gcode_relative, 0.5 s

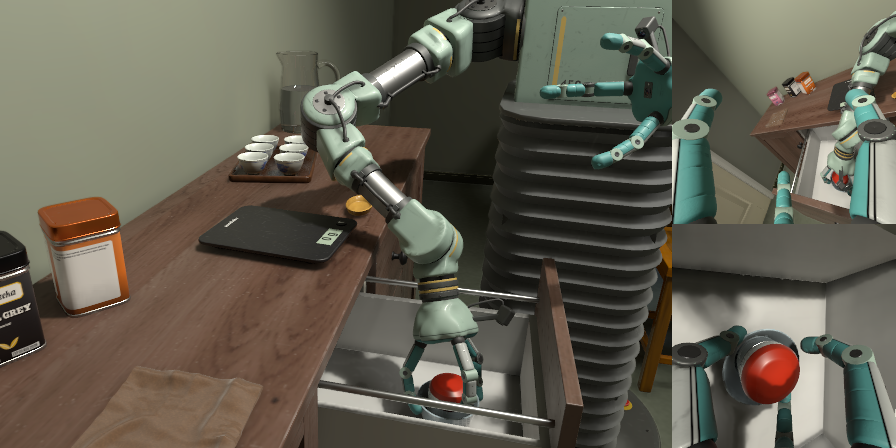R 530 -153 645, 41 29 -86, 85 -46 25, 78, tips 0 -55 147, 26 15 144, -49 29 147. L 429 -39 1074, 52 -85 -7, -85 -52 -6, 142, tips 0 82 147, 71 -41 147, -71 -41 147. Camera 1231 -101 1211, -87 -30 -39, -32 95 0

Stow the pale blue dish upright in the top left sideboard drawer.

T1 G91 G1 X0.1 Y0.1 Z-10.0 A0.0 B0.0 C0.0 S62.6
